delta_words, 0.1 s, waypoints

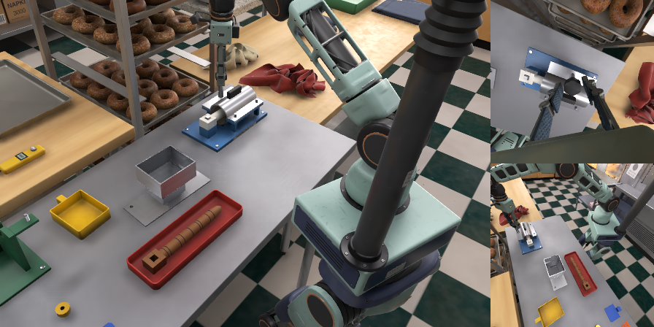R -42 675 1181, 0 100 -1, 0 1 100, 47. Base. Camera 822, 3 66 75, 100 -5 0

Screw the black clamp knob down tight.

R right 0 ccw 16 B500500500
